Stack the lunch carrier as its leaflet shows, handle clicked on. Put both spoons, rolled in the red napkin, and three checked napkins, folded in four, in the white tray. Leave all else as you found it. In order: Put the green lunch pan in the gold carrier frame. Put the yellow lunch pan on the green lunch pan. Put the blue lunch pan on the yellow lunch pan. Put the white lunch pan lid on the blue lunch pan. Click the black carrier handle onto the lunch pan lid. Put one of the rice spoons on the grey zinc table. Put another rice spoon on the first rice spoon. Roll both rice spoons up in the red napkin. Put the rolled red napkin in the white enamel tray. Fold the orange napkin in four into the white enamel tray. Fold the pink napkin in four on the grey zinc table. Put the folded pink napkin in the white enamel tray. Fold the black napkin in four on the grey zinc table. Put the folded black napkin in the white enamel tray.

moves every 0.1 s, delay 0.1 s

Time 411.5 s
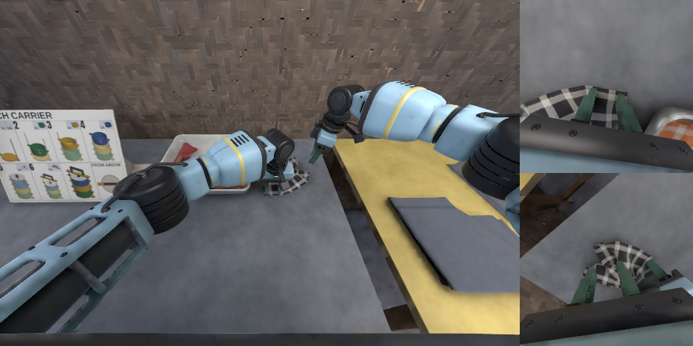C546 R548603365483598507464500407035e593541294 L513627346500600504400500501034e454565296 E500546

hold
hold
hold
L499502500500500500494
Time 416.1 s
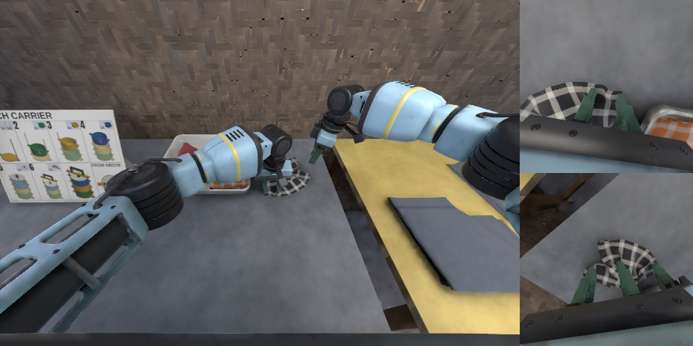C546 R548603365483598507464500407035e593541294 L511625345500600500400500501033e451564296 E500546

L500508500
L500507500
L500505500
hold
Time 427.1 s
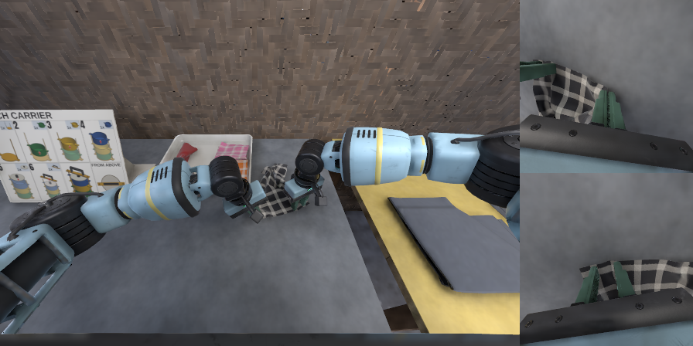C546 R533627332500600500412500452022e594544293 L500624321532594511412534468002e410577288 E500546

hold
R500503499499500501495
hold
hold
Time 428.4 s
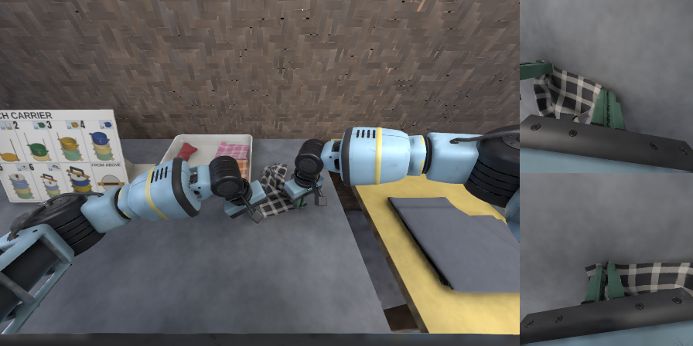C546 R533627332500600500412501452007e594544294 L500624321532594511412534468002e410577288 E500546

R500503499500500501497
hold
R501503499499500500506
hold
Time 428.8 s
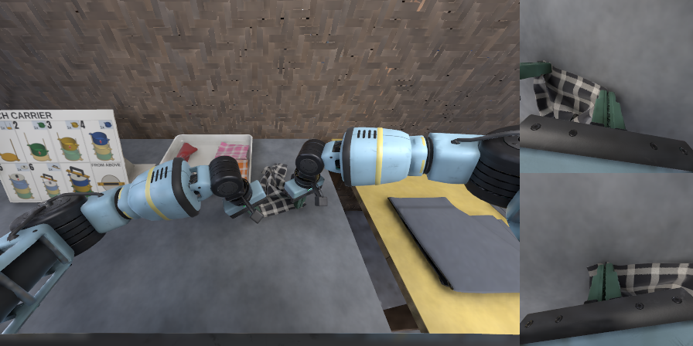C546 R533627332500600500412500452005e594544293 L500624321532594511412534468002e409577288 E500546

R500503500500500500495
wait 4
R501503499
hold
hold
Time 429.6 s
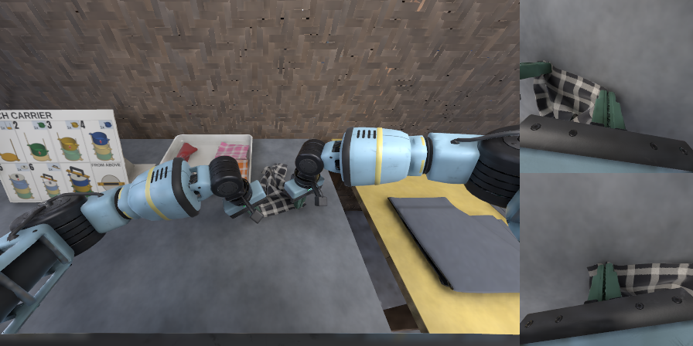C546 R533627332500600501412500452001e594544293 L500624321532594511412534468002e410577288 E500546

R501496499499504501500 L500497500500500501500
R501490499498507502500e504493498 L500494500500501502500
R500485500499508502500e504490498 L500491499499501502500
R499485500499508502500e504492498 L500492499499500502500
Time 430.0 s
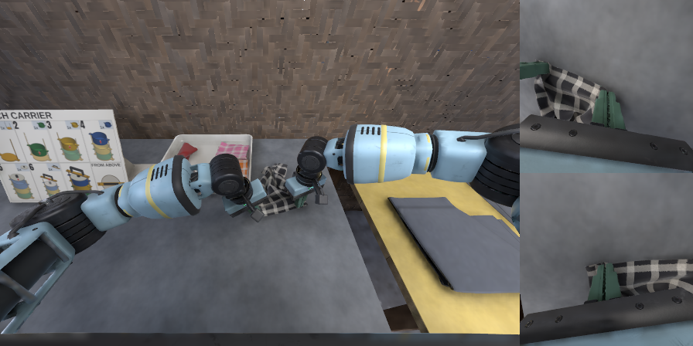C546 R533624332498600500409498459001e596542293 L500621320530595511411532469002e410575289 E500546

R499485500499508502500e506494497 L500492500499500502500
R500484500499507502500e504493498 L500490500499501502500
R500481498499506503500e506492497 L499484500499503503500
R500476498499505503500e507489496 L498477501499504503500
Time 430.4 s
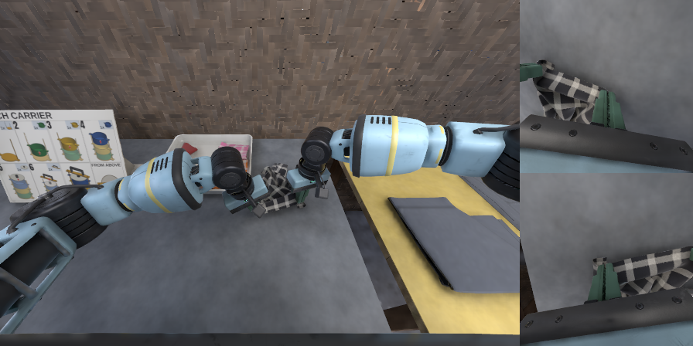C546 R533617331494600499405494469001e598539291 L499617320527596509409529470002e412572291 E500546

R500473497499504503500 L498473502499504503500
R500474497499504502500 L497473502499504503500
R500473498499505502500 L497474502499504503500
R500473497499504503500 L497474502499504503500
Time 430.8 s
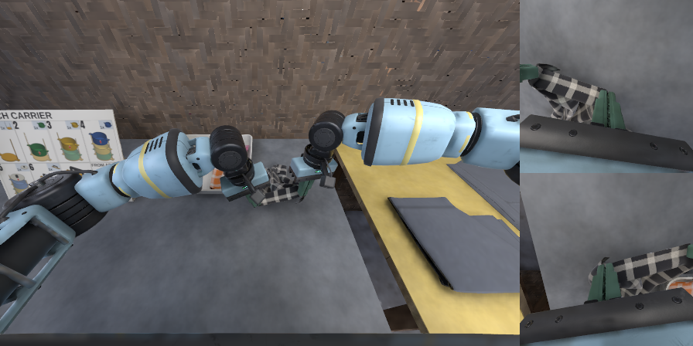C546 R533605330490600498404490475001e601534289 L498605321524597506406525476002e413565294 E500546

R500474497499504503500 L497474502499504503500
R501474497499504502500e506487495 L497473502500504503500
R501473498499505502500e505486495 L497473502500504503500
R500473497499505503500e505488494 L497473502499504503500e503488503
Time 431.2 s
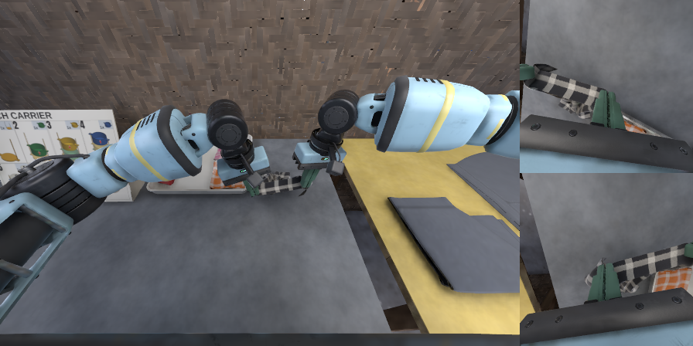C546 R533594329486599497403486481001e604529287 L497594322520598504404521482002e415559296 E500546

R498473496500504502500e503487495 L495473501499504502500e503482504
R497473494500504500500 L494473499499504502500
R496470494500505500500 L492470499500504501500
R496471494499505500500 L492471498500504501500
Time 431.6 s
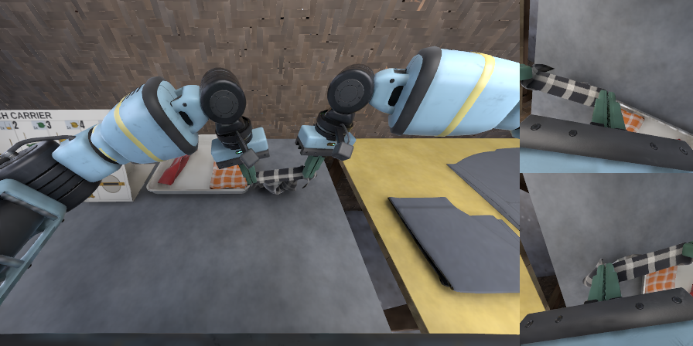C546 R531581327484599498402484487001e605523285 L495581322519598502403519488002e416551297 E500546

R496472494499504500500 L492471499500504501500
R496472494500504500500 L493471499500504501500e498476500
R496471494500505500500 L493471499500504501500e494470498
R495471494500505500500 L492471498500503501500e496473498
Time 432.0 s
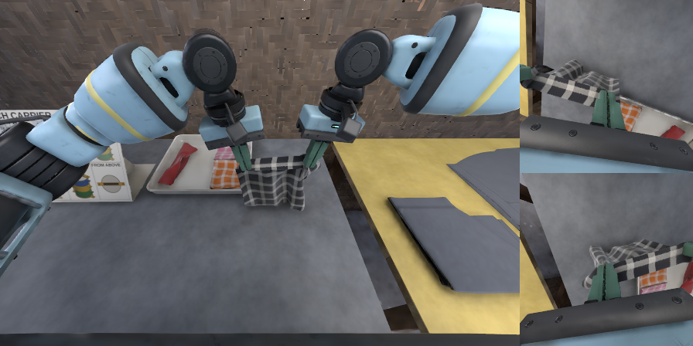C546 R529571325483598499402483492001e604519284 L493571322518598502402518493002e415545297 E500546

R494477493 L490476497500502501500e494479497
R493482493500502499500 L490481496500502501500e491478495
R493483493500503499500 L490483495500502501500
R493483493 L489483495
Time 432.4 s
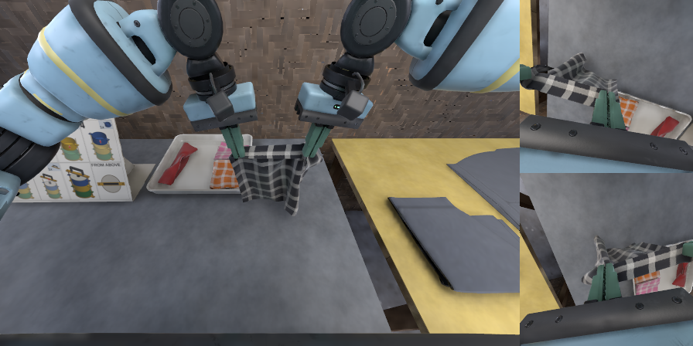C546 R526560321482598500402482497001e602513283 L489560320518598501402518497002e412533295 E500546

R493484493500502500500 L489484495499501500500
R493484493500502500500e494486496 L489484495499502500500e492486495
R493484493500503499500e493487497 L489484495500502501500e490480493
R493484493e493490498 L490484495e492483493
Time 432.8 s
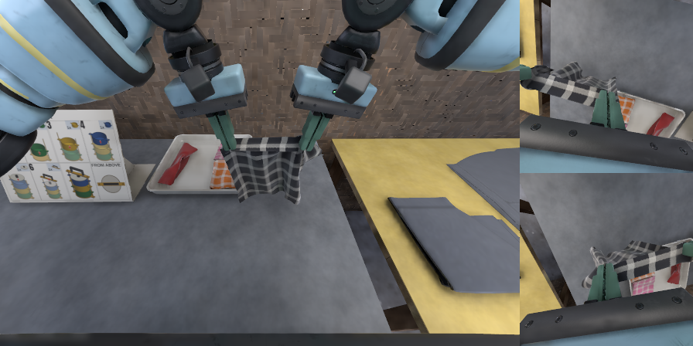C546 R522553318482598500402482499001e600508281 L485553318518598500402518500002e409528293 E500546

R496490496e496494499 L493490497
hold
L498500501500500501500
hold
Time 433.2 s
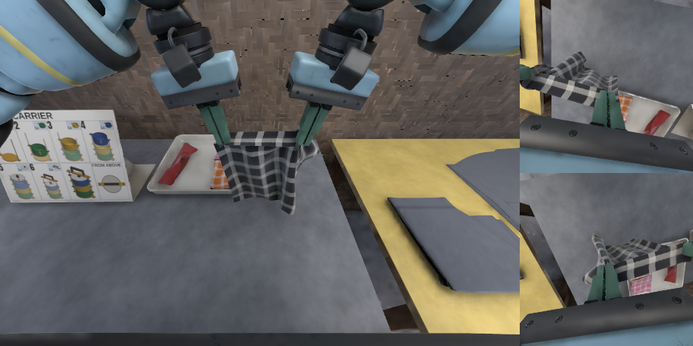C546 R520550317482598500402482500001e599507281 L484550317518598500402518501002e408526292 E500546

hold
hold
hold
hold
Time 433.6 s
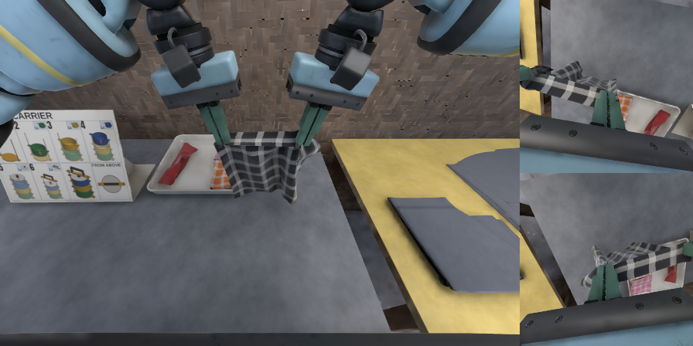C546 R520550317482598500402482500001e599507281 L484550317518598500402518501002e408526292 E500546

hold
hold
hold
hold
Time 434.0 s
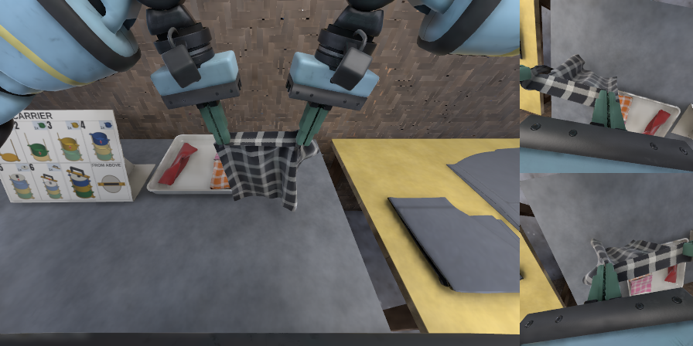C546 R520550317482598500402482500001e599507281 L484550317518598500402518501002e408526292 E500546

hold
hold
hold
hold
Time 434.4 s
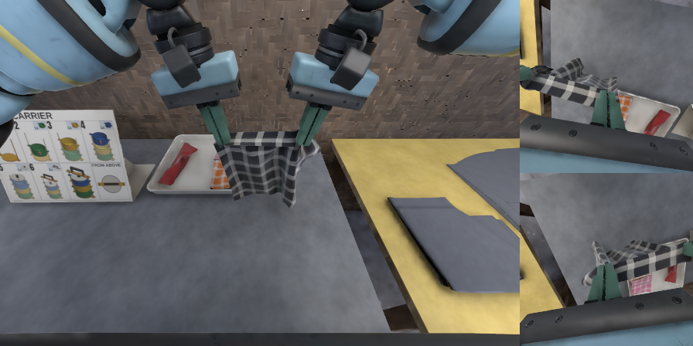C546 R520550317482598500402482500001e599507281 L484550317518598500402518501002e408526292 E500546

hold
hold
hold
hold
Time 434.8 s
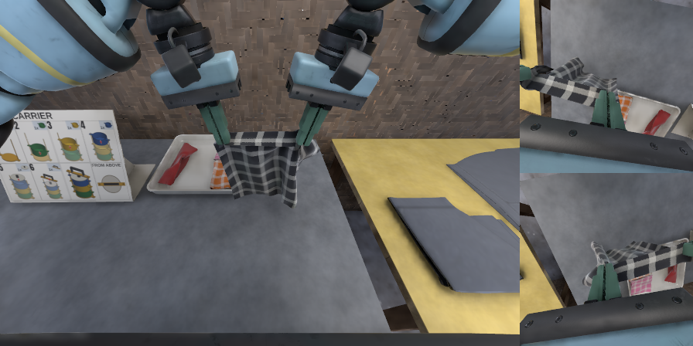C546 R520550317482598500402482500001e599507281 L484550317518598500402518501002e408526292 E500546

hold
hold
hold
hold
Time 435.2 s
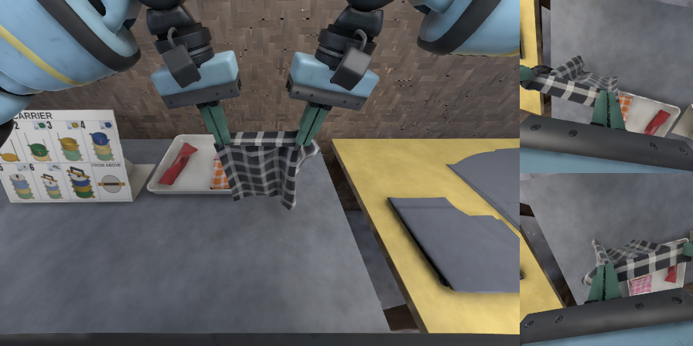C546 R520550317482598500402482500001e599507281 L484550317518598500402518501002e408526292 E500546

hold
hold
hold
hold
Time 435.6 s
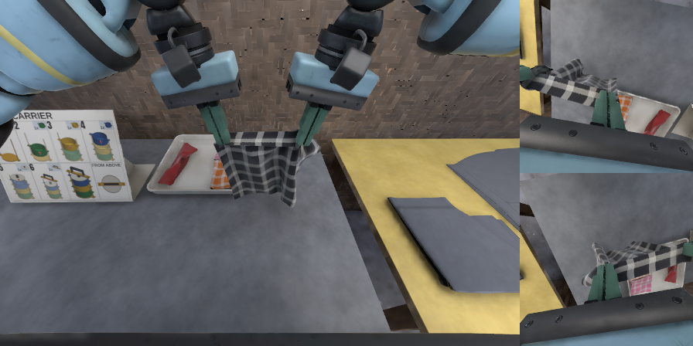C546 R520550317482598500402482500001e599507281 L484550317518598500402518501002e408526292 E500546

hold
hold
hold
hold
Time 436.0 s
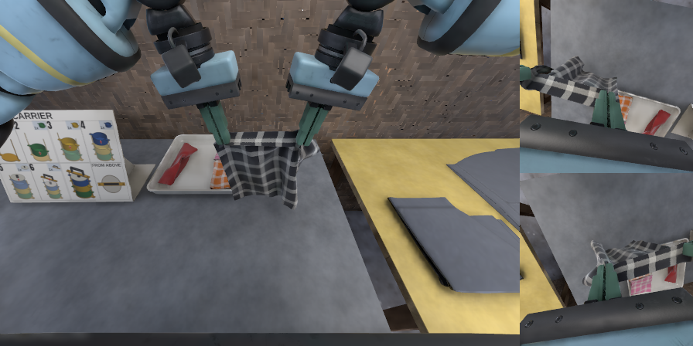C546 R520550317482598500402482500001e599507281 L484550317518598500402518501002e408526292 E500546

hold
hold
hold
hold
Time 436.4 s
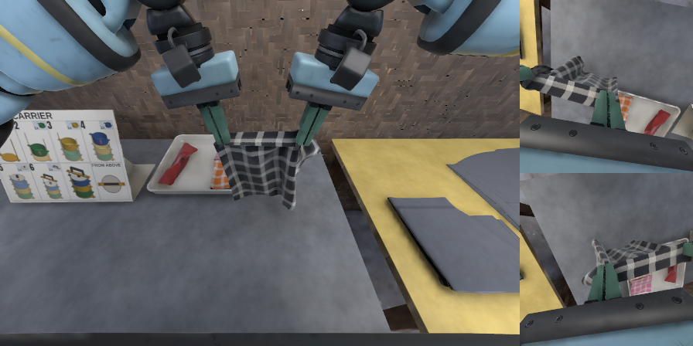C546 R520550317482598500402482500001e599507281 L484550317518598500402518501002e408526292 E500546

hold
hold
hold
hold
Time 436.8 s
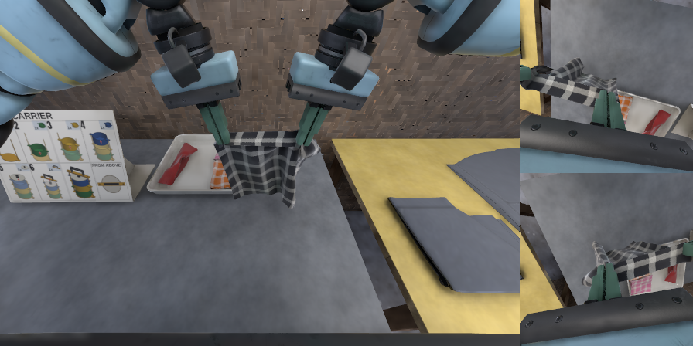C546 R520550317482598500402482500001e599507281 L484550317518598500402518501002e408526292 E500546

hold
hold
hold
hold
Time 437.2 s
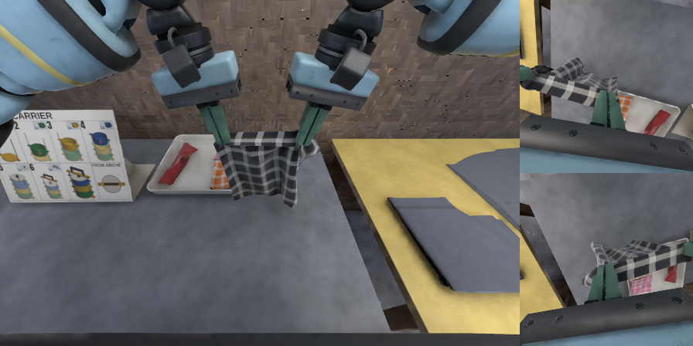C546 R520550317482598500402482500001e599507281 L484550317518598500402518501002e408526292 E500546

hold
hold
hold
hold
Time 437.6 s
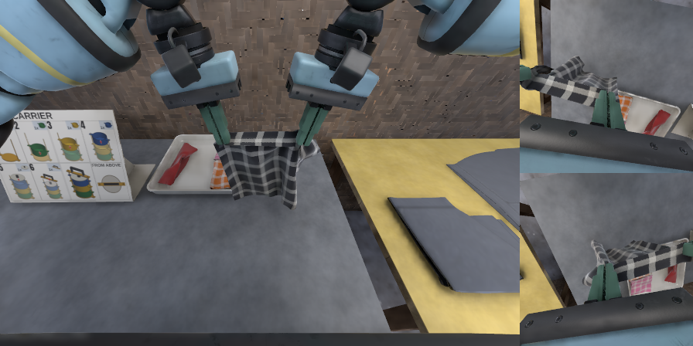C546 R520550317482598500402482500001e599507281 L484550317518598500402518501002e408526292 E500546

hold
hold
hold
hold
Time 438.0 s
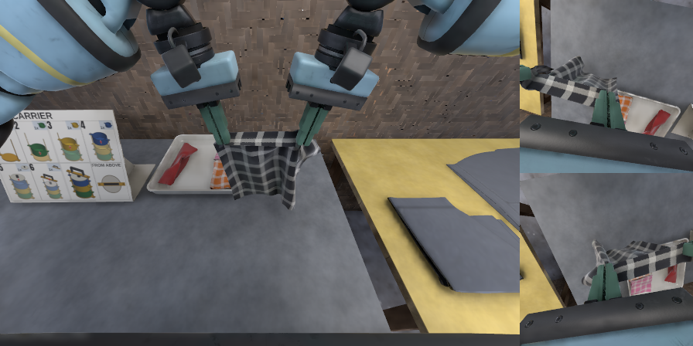C546 R520550317482598500402482500001e599507281 L484550317518598500402518501002e408526292 E500546

hold
hold
hold
hold
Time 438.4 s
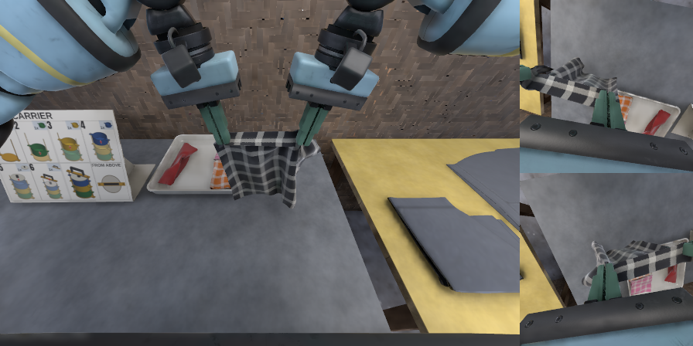C546 R520550317482598500402482500001e599507281 L484550317518598500402518501002e408526292 E500546

R502502489496501499500 L498502489497499501500
R501503477493501499500 L497503477493499501500
R500503471492501499500 L497503471492500500500
R500502470491501499500 L497502470491500500500
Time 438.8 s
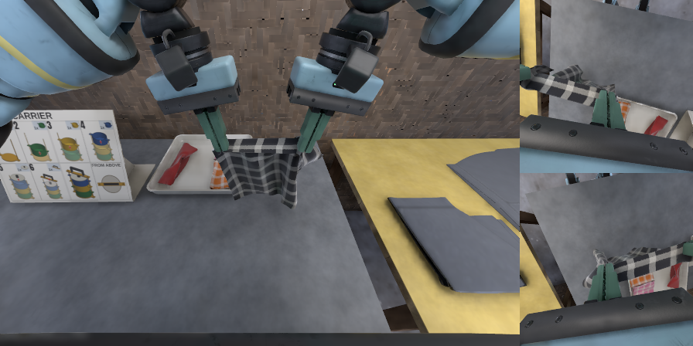C546 R520551311482598494402482501001e599507281 L484551311518598494402518500002e407526292 E500546

R500502471491500499500e504499497 L497502471491500501500
R500503472491500499500e504499497 L497503472491500501500
R500503471491501499500e503500498 L497503471491499501500
R500503471491500499500e504502499 L497502470491499501500
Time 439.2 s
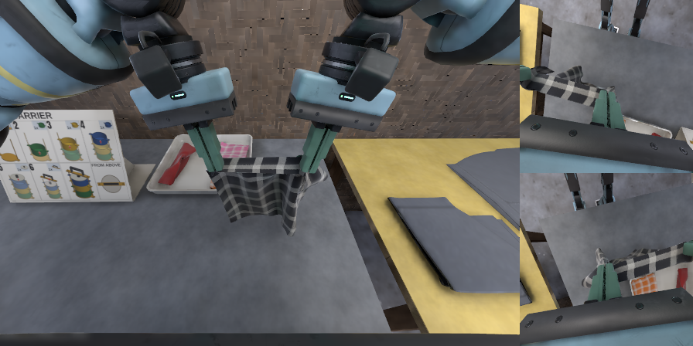C546 R519551297482596481402483504001e601507280 L483551297518596481402518497002e404528291 E500546

R500502471491500499500e504502499 L497502470491500501500
R500502471491500499500e504502499 L497502471491500501500
R500502471491500499500e504502499 L497502471491500501500
R499502471491500499500e503501499 L497502471491500501500
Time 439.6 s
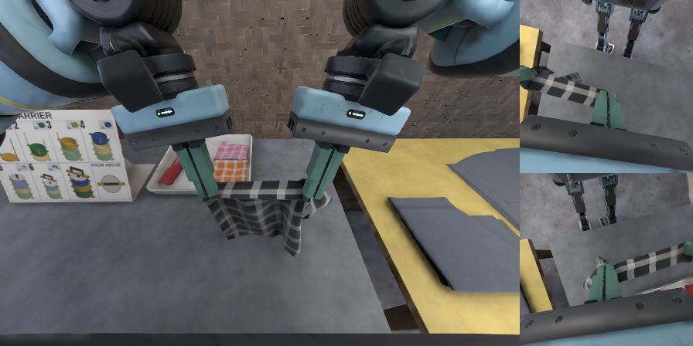C546 R519552284482593469402483505001e603508280 L482552284518593469402517495002e402530291 E500546

R499502471491501499500 L498502471491500501500
R500502471492501499500 L498502471492500500500
R500502471492500500500 L498502471492500500500
R500502473492500500500 L497502472492500501500
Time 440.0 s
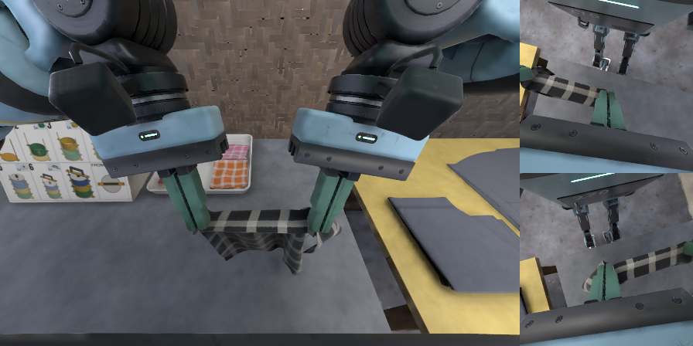C546 R518552273482590460402484508001e603508279 L482552274518590460402517494002e401531290 E500546

R500502483494500499500 L498501482494500501500
hold
R501501499
hold
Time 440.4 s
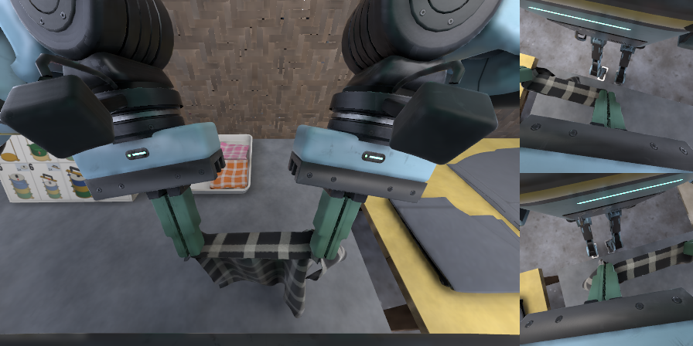C546 R518552268482587454402484509001e604509280 L482552268518587454402516493002e400533290 E500546

hold
hold
hold
hold
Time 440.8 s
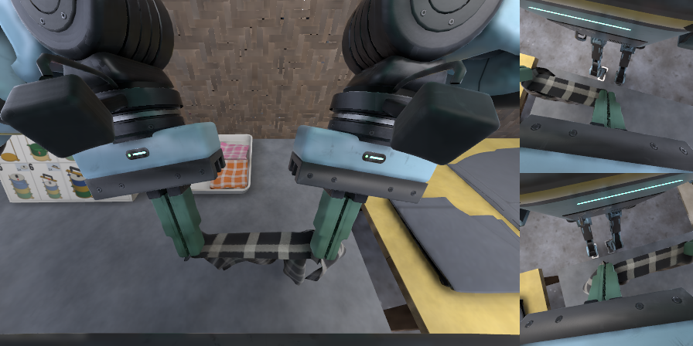C546 R518552268482587454402484509001e604509280 L482552268518587454402516493002e400533290 E500546

hold
hold
hold
hold
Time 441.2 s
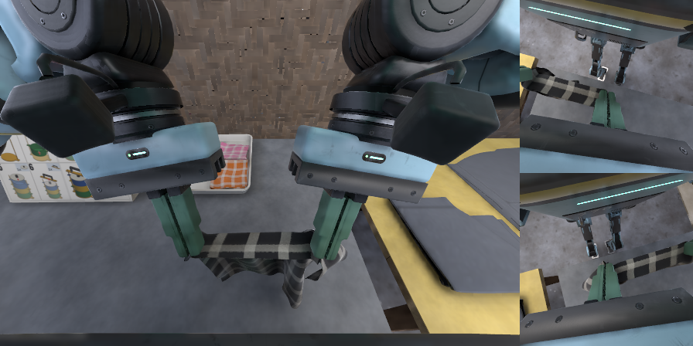C546 R518552268482587454402484509001e604509280 L482552268518587454402516493002e400533290 E500546

hold
hold
hold
hold
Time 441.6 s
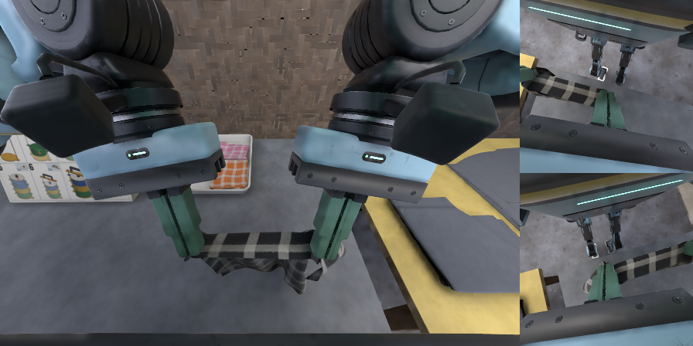C546 R518552268482587454402484509001e604509280 L482552268518587454402516493002e400533290 E500546

hold
hold
hold
hold
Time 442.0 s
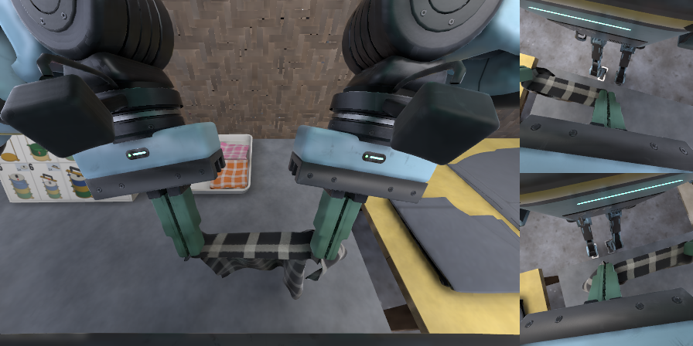C546 R518552268482587454402484509001e604509280 L482552268518587454402516493002e400533290 E500546

hold
hold
hold
hold
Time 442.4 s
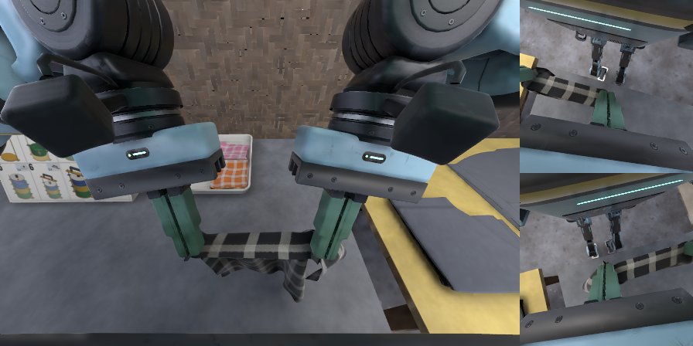C546 R518552268482587454402484509001e604509280 L482552268518587454402516493002e400533290 E500546

hold
hold
hold
hold
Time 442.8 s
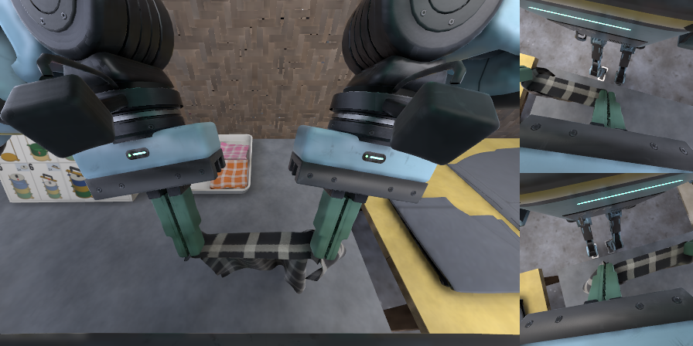C546 R518552268482587454402484509001e604509280 L482552268518587454402516493002e400533290 E500546

hold
hold
hold
hold
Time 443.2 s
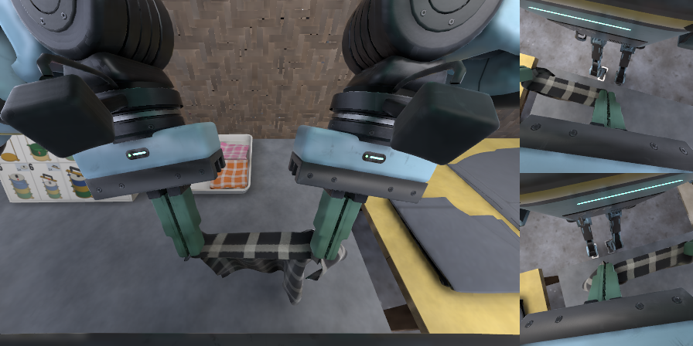C546 R518552268482587454402484509001e604509280 L482552268518587454402516493002e400533290 E500546

hold
hold
hold
hold
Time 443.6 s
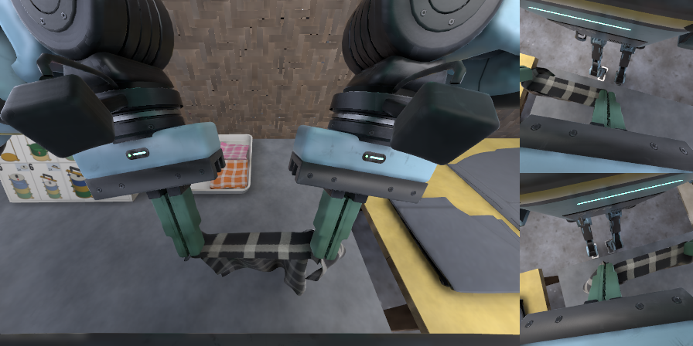C546 R518552268482587454402484509001e604509280 L482552268518587454402516493002e400533290 E500546

hold
hold
hold
hold
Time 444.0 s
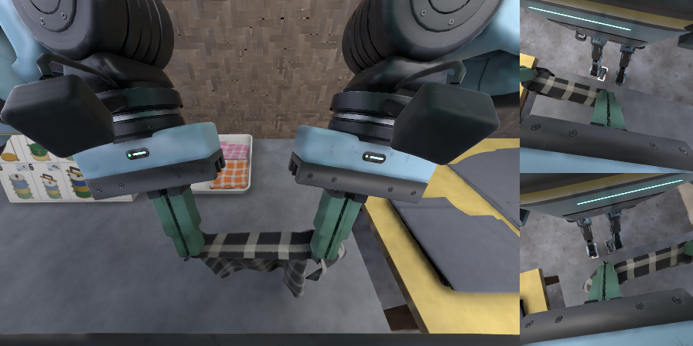C546 R518552268482587454402484509001e604509280 L482552268518587454402516493002e400533290 E500546

hold
hold
hold
R501505501 L499506501
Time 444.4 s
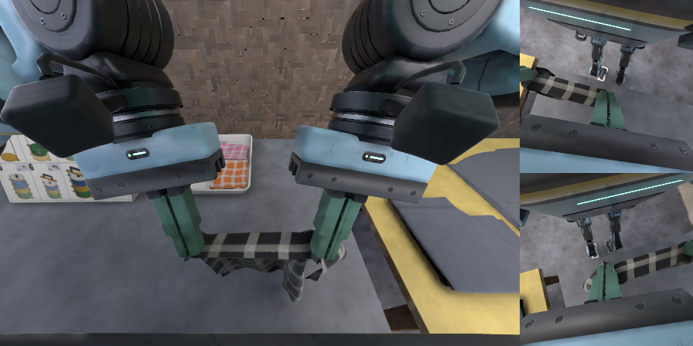C546 R518552268482587454402484509001e604509280 L482552268518587454402516493002e400533290 E500546

R501509502 L499510502e498502499
R501512503 L499512503
R501512503 L499512503
R501513502 L499512502
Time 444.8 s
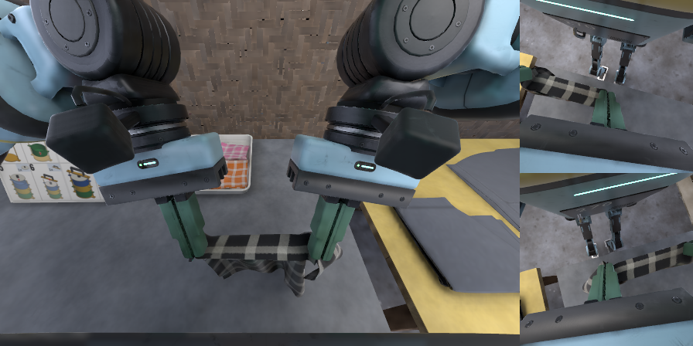C546 R518556268482587454402484509001e604511281 L482557269517587454402516493002e400534290 E500546

R501512503 L499512503
R501513507 L499513507501499501500
R501514511501500500500 L499514511
R500515513502500500500e498503502 L499515513502500501500
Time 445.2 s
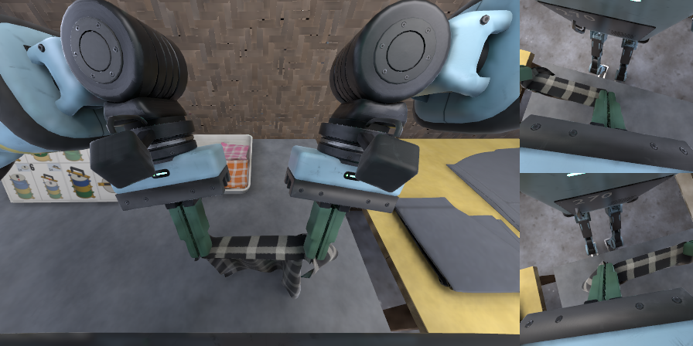C546 R518562271482587454402484508001e604515282 L482562271518587454402516492002e399538290 E500546

R501515514502500499500 L499515513
R501514513502500499500 L499515513502500500500
R501514513502500499500 L499514513502500500500
R501514513502500499500 L499514513502500501500
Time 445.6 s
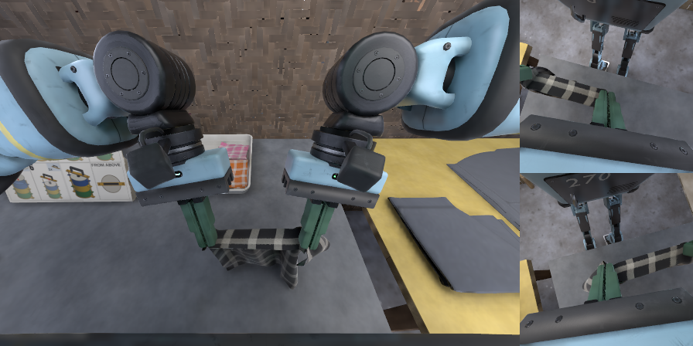C546 R518568277482588457402484508001e603516283 L482568277518588457402516493002e399541290 E500546

R501515514502500500500 L499515514502500501500
R501516515503500500500 L499516515503499501500
R501517516503501499500 L499517516503499501500
R501517517503501499500 L499517516503500500500
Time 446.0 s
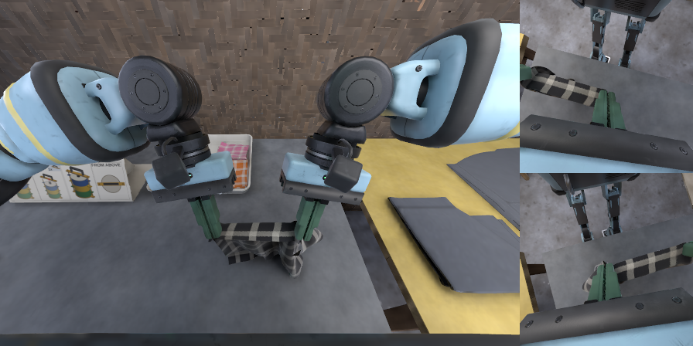C546 R518574283482590460402483507001e603519285 L482574283518590460402516493002e399544290 E500546

R501517517503500499500 L499517517503500500500
R501517517503500499500 L499517517503500501500
R501517517503500499500 L499517517503500501500
R501517517503500500500e496504503 L499517516503500501500e500503500
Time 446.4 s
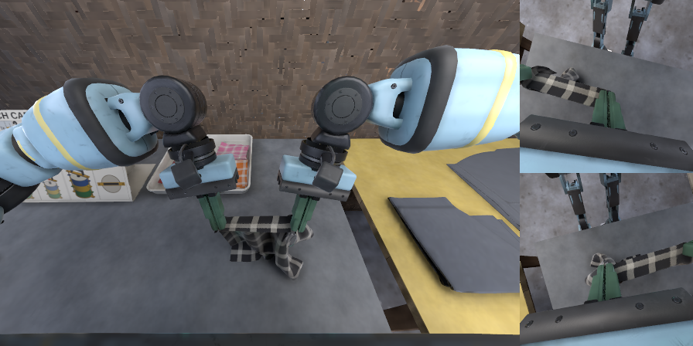C546 R518581290482591464402483507001e601523287 L482581290517591463402517494002e399547291 E500546

R501517517503500500500 L499517517503499501500
R501517517503500499500 L499517517503499501500
R501518517503500499500 L499518517503500500500
R501518517504501499500 L499518517504500500500
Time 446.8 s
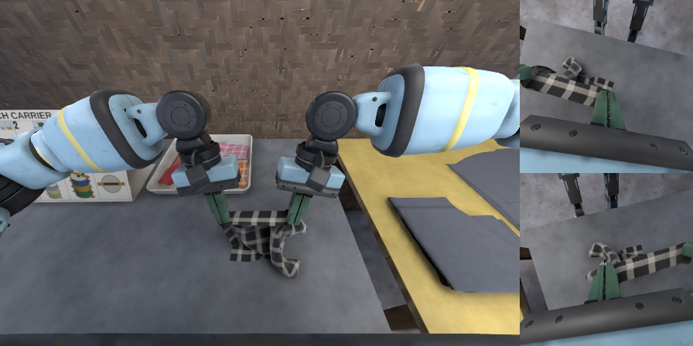C546 R518587297482593467402483506001e600525288 L482588297518593467402517495002e400549291 E500546

R501517517504501499500 L499517517504500501500
R501517517503500500500 L499517516504500501500
R501517517503500500500 L499517517503499501500
R501518517504500499500 L499518517503499500500
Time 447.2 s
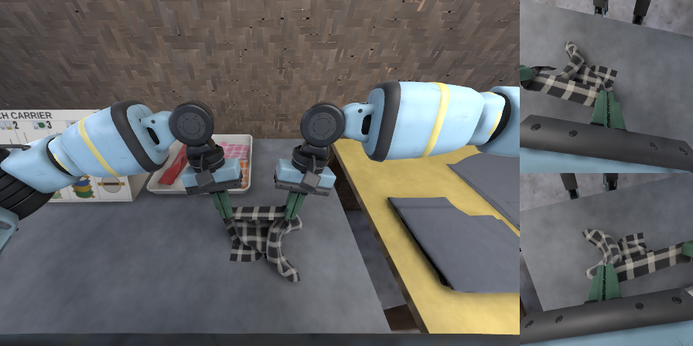C546 R518593303482594471402482506001e599528289 L482593303517594471402517496002e401551291 E500546

R501518517504500499500 L499518517504500500500
R501517517503500499500 L499517516504500501500
R501517517503500499500e495505503 L499517517504500501500
R501517517504500500500e495505503 L499517517504500501500
